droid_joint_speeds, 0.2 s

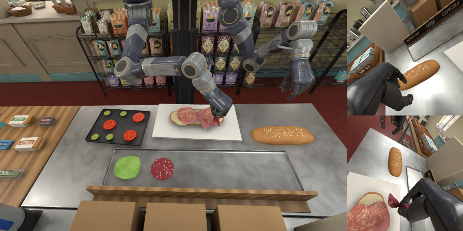R joints 2 66 -67 76 60 -68 0, 487 141 120, -2 -1 -100, 42 91 -2, 1, tips 15 30 125, 18 47 124, 6 45 63, -10 43 56, -22 42 51. L joints 79 39 -40 112 44 -101 -8, 403 426 156, 0 -1 -100, -100 -9 0, 18, tips 15 -24 124, 15 -69 125, 6 -43 74, -10 -40 66, -21 -39 60. Torso joints 536. Base. Camera 941 6 617, -67 -7 -74, -5 100 -5

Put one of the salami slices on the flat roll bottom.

[-0.27, -0.06, -0.04, 0.04, 0.00, 0.06, -0.08, 1.00, 0.000, 0.000, 0.000, 0.000, 0.000, 0.000, 0.000, 0.000, 0.000, 0.000, 0.000, 0.000, 0.000, 0.000, 0.000, 0.00, 0.00, 0.00, 0.00, 0.00, 0.00, 0.00, 0.82, 0.000, 0.000, 0.000, 0.000, 0.000, 0.000, 0.000, 0.000, 0.000, 0.000, 0.000, 0.000, 0.000, 0.000, 0.000, 0.000, 0.000, 0.000, 0.00]
